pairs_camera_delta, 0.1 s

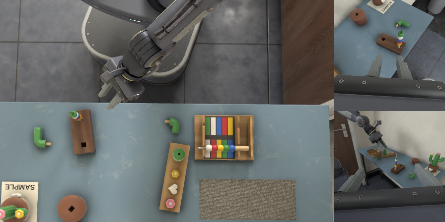R -516 -289 1207, 77 64 2, -63 75 -21, 110. L -159 -32 1257, -51 52 69, -53 -82 22, 31. Base. Camera 1434, 0 -13 -99

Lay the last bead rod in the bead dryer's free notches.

R: position x=+0 y=+0 z=+0 rotation rx=-0.1 ry=+0.0 rz=+0.0 | L: position x=-13 y=+1 z=-1 rotation rx=-0.2 ry=-2.1 rz=-1.0 | base forward=+0 left=+0 turn_left=+0.0
